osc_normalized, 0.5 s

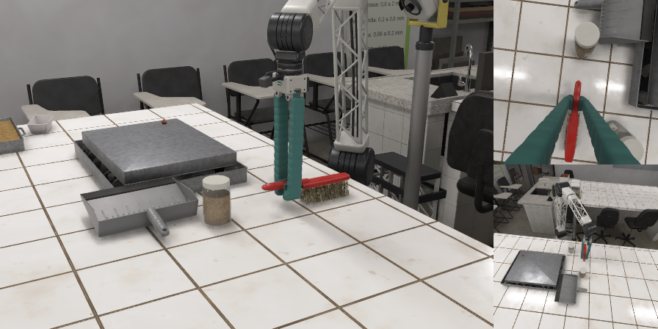R 558 408 52, 0 -1 -100, 5 -100 1, 16. Camera 1247 1643 609, -40 -86 -33, -91 42 -1

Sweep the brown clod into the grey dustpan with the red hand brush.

[0.047, -0.157, 0.531, 0.010, 0.005, -0.075, 1.00]
